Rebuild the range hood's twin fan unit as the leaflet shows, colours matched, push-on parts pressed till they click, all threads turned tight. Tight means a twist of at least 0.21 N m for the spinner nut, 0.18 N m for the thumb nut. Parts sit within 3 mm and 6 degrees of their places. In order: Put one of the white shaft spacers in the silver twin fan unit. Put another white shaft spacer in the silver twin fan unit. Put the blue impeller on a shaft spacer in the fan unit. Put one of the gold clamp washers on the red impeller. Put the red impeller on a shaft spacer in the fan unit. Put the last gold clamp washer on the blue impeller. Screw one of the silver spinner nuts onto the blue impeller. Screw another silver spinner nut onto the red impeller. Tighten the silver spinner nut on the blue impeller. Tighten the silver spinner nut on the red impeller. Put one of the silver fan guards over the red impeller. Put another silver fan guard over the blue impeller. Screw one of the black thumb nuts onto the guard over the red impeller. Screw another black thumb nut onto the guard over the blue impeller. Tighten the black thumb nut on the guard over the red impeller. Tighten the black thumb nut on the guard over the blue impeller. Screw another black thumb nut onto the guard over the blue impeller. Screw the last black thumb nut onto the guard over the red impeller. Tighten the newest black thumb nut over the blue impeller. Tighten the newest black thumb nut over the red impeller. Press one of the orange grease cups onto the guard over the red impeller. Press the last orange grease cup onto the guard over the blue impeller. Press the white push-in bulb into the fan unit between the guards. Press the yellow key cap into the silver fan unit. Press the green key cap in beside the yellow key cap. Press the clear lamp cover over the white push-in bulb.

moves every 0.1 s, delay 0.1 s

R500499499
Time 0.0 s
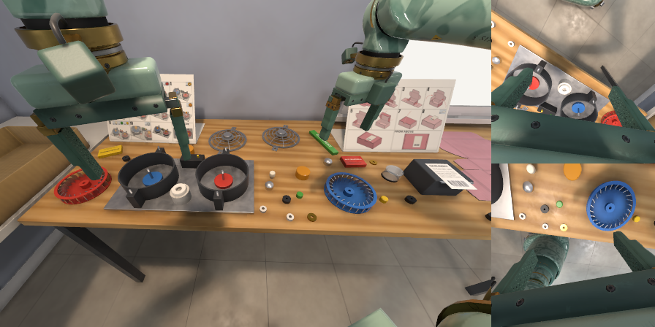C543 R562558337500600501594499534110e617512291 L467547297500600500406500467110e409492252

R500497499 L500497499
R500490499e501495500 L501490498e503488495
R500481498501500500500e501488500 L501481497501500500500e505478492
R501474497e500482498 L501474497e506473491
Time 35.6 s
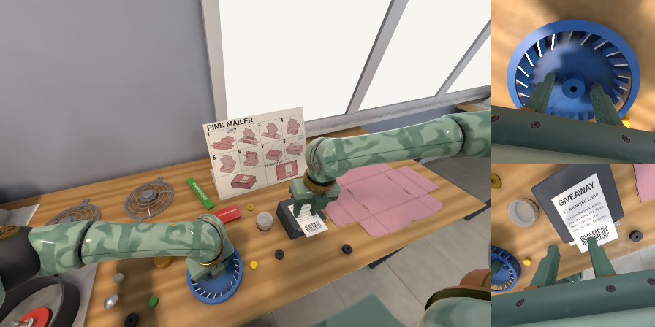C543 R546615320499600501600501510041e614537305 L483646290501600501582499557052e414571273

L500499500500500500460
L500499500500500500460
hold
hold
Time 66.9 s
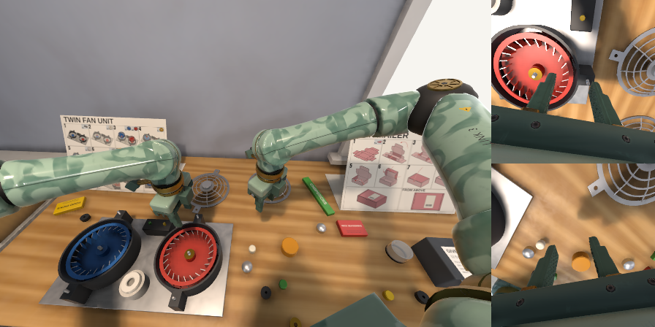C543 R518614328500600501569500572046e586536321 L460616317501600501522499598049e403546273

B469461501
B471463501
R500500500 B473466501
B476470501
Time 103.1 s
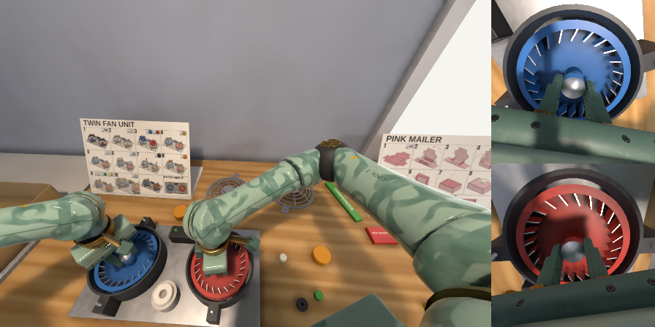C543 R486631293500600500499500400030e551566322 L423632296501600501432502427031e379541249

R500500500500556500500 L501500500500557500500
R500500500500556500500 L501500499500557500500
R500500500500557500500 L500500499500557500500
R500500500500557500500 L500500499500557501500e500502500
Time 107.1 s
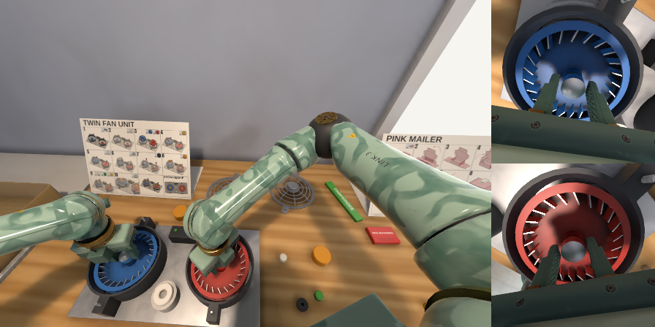C543 R486631292499600500556500583039e546551324 L423632296501600501596499526039e377551244

R501500500500443501500 L501499500500444500500
R500500500500443501500e505511499 L500500500500444499500
R500500499501444500500 L500499500500444499500
R500500499501444500500 L500500499500444500500
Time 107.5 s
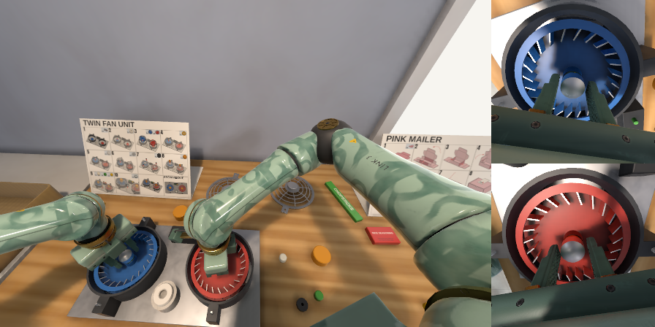C543 R486631292499600500466500594039e548556324 L423632296502600501535498593039e377548245

R500499499500443500500 L500500499500444500500
R501499500500444500500 L501499500500444500500
R500500500500443501500 L501499500500443500500e502491505
R500500500500443501500 L500500500500443500500
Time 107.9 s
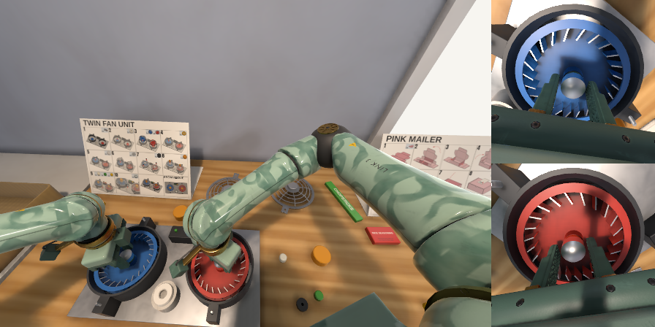C543 R486631292499600500407499538039e549558323 L423632296501600502455499589039e378546246

R501500500500443500500 L500500500500444500500
R500500499501444500500 L500499499500444499500
R500500499501444501500e503510498 L500499499500444499500
R500499499500443501500 L500499500500444499500
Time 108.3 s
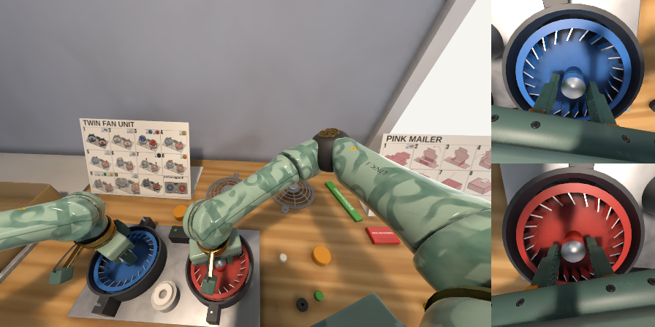C543 R486631292499600501410500456039e550561323 L423632296501600502404501526039e378544247

R501499500500443500500 L500499500500444500500
R500500500500444500500 L500500500500444500500
R500500500500444500500 L501500499500444499500
R500500500500443501500 L501499499500444499500
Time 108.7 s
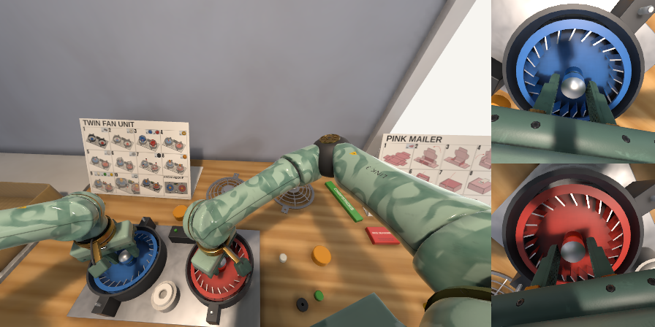C543 R486631292500600500462500407039e550563322 L423632296501600502410501456039e379543247

R500500500500443501500e504510497 L500499500500444500500
R501500500500447500461 L500500500500447500461
R501499500500467500500 L500500500500467500500
L500499500500488500500
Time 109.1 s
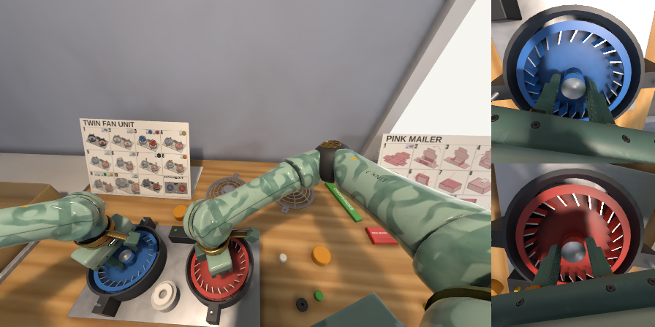C543 R486631293500600500539500408031e551567321 L423632296501600501467502406031e379541248

R500499500500498500500 L500499500
R500499500500504500500 L500499500500504500500
R500499499500524500500 L500499500500523500500e500499500
R500500500500545500500 L500499500500544500500
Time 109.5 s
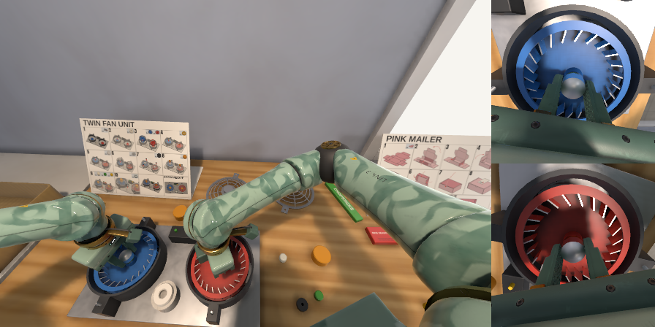C543 R486631293500600500530500404031e551567322 L423632296501600501459502409031e379541249

R500500500500555500500 L500499500500555500500
R500500500500556500500 L500499500500556500500
R500500500500556500500 L500499500500557500500
R500499500500556500500 L500499500500557500500
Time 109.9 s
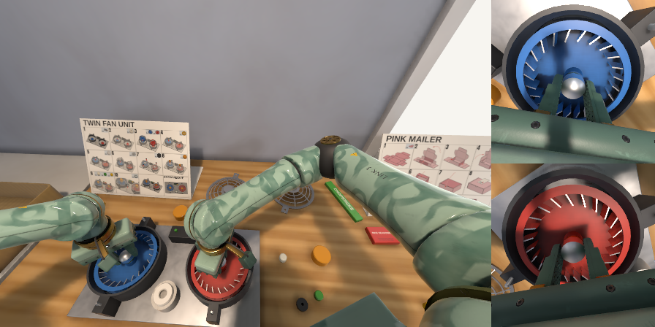C543 R486631293499600500460500408031e551564322 L423632296501600501409502458031e379542248

R500500500500557499500e497495501 L500499500500557501500
R500500500500557499500 L500499500500556501500e500502500
R500500500500557500500 L500499500500556500500
R500500500500557500500 L500499500500556500500
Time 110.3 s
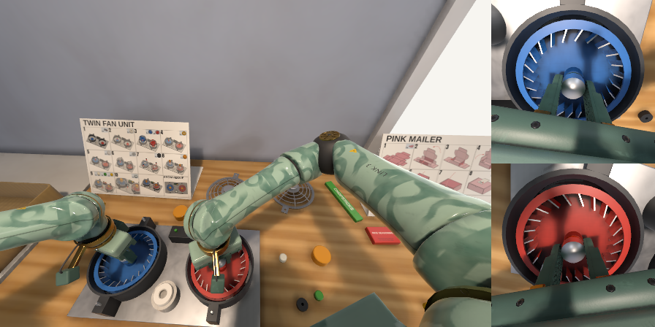C543 R486631292499600500402499479031e550561323 L423632296501600501413501549031e378545247

R500500500500557500500 L500499500500557500500
R500500500500557499500 L500499500500556500500
R500500500500557499500 L501499500501556500500e500502499
R501500500500557500500 L501499500501557500500
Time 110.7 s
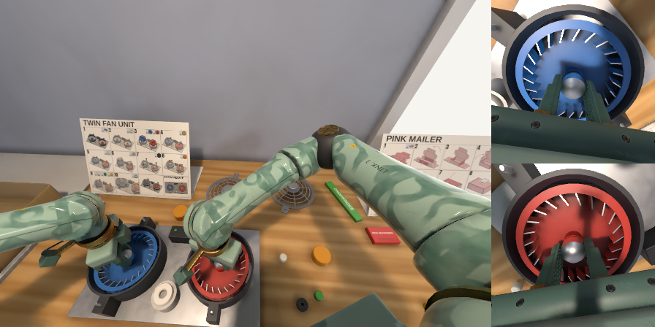C543 R486631292499600501413499550031e549558323 L423632296501600501467500594031e378547246

R501500500500557500500 L501499500501557501500
R501499500499557500500 L501499500501556501500
R501500500499556500500e498496501 L500499500500556500500
R501500500499556499500 L500499500500557500500
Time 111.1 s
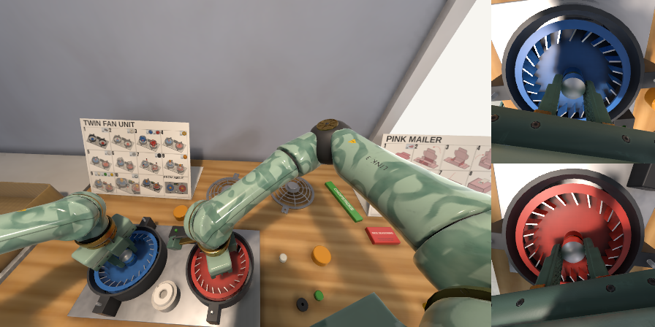C543 R486631292499600501479499598031e548555324 L423632296501600501548499588031e378548245

R501499500499557499500 L500499500500557500500e499502498
R501499500500557500500 L500499500500557500500
R501499499500557500500 L500499500500556500500
R501499499499557500500e498496500 L500499500501556500500
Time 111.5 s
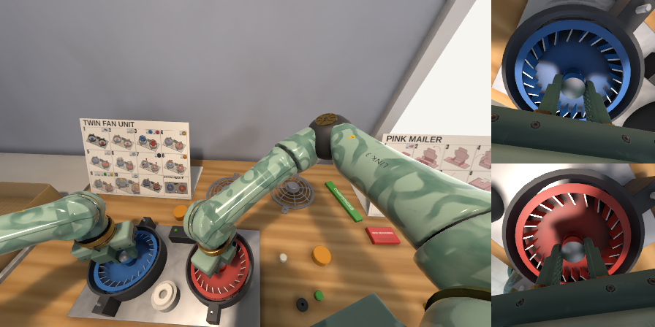C543 R485631292499600501567500574031e546551324 L423632296501600501599499512031e377551244

R501499499499556500500 L500499500501556500500
R501499499499557500500 L500499500500557500500
R501500499500557500500 L500499500500556500500e500501499
R500500499500553500500 L500499500500553500500
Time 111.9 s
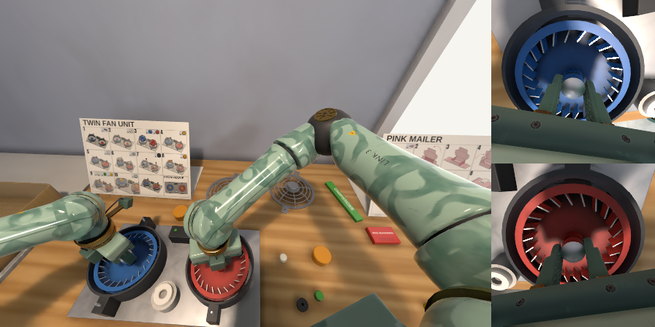C543 R486631292499600500600501510031e545549324 L423632296501600501582500443031e377552243

R500499499500533500500 L500499500500533500500
hold
hold
R500499499500500500500 L500499500500500500500
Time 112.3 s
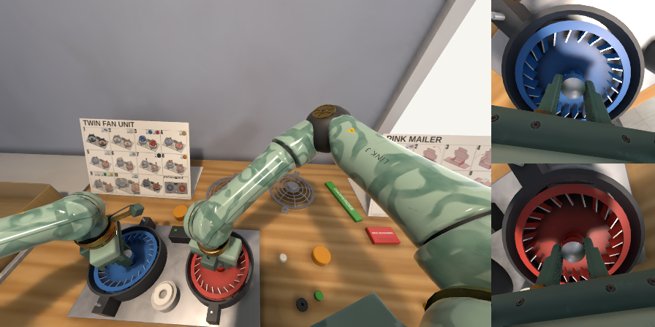C543 R485631292499600501596501470031e544547324 L423633296501600501553500415031e377553243

hold
R500499499500500500510 L500499500500500500510
R500499499500500500508 L500499500500500500508
hold
hold
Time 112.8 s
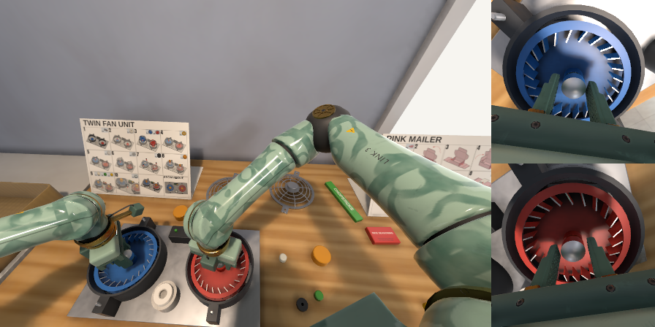C543 R485631292499600501595501470039e544547324 L423632296501600501553500415039e377553243

R500500500500496500500 L501500499500496500500
R500500500500477500500 L500500499500476500500
R501500500500456500500 L500500499500455500500
R501500500500445500500e505510500 L500499500500446500500
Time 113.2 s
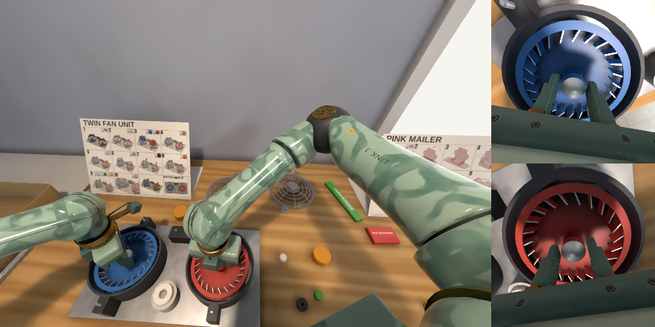C543 R485631292499600500600501493039e544548324 L423632296501600501571500430039e377553243

R500500499500443500500 L501499500500444500500
R500499499500443500500 L501500499500443500500
R500499500500443500500 L500500499500443500500
R500500500500443500500 L500499500500444500500e501493504
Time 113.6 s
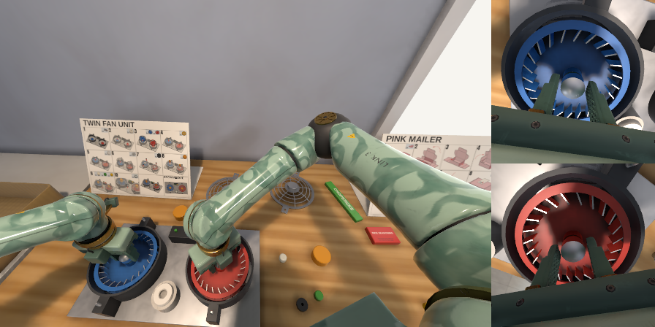C543 R486631292499600500564500577039e546552324 L423633296501600501599499516039e377551244

R501500500500443500500 L500499500500444500500
R501500500500443501500 L500499500500443500500
R500499500500443501500 L500500499500444500500
R500500499501443500500 L501500499500444500500
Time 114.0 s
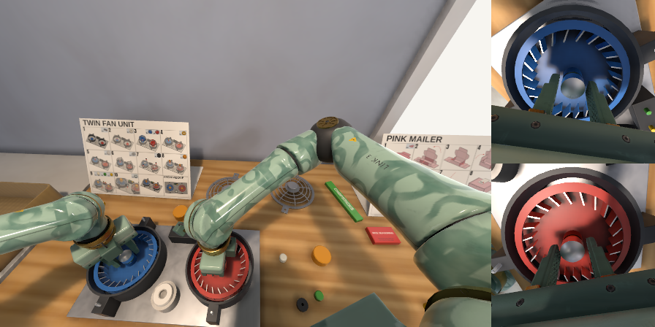C543 R486631292499600500496500600039e547554324 L423632296501600502563498578039e377549244

R500500499501444500500e502509499 L501499500500444500500
R500500499500443500500 L500499500500443500500
R500499500500443500500 L500500500500443500500
R500499500500443501500 L500500500500444499500e502492504
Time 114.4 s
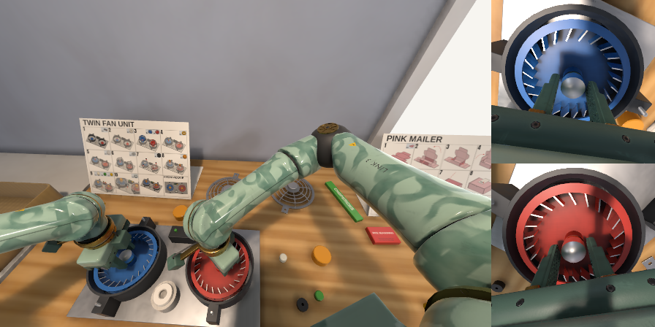C543 R486631292500600500423500563039e548557323 L423632296501600502484499599039e378547245

R500500500500443501500 L500499500500444499500
R501500500501443500500 L500499499500443500500
R500500500501443500500 L501500499500443500500
R500500499500443500500 L501500499500444499500
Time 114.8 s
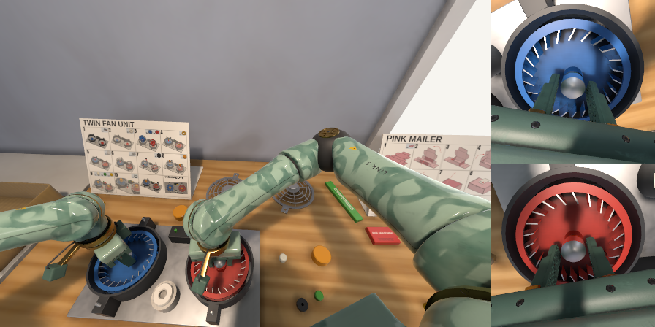C543 R486631292500600501401500485039e549560323 L423632296501600502416500555039e378545246

R500500499500443501500 L500499500500444499500
R500499500500443501500e505510498 L500499500500444500500
R500499500500444500500 L500499500500444500500
R501500500500444500500 L501500499500443499500
